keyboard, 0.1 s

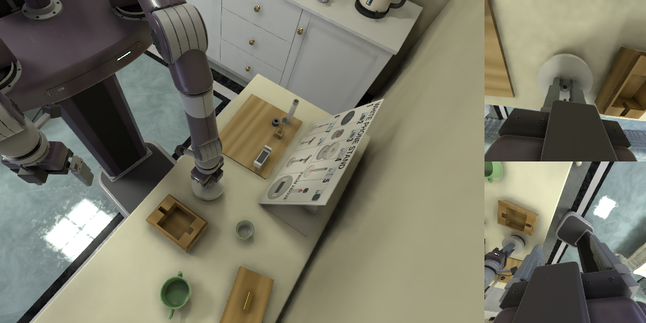R -340 600 245, 1 100 0, -100 1 -1, 94. L -31 834 348, 0 100 0, -58 0 -81, 23. Base. Camera 1694, 8 89 45, 100 -9 0

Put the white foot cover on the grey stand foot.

L> f2 w1 x23
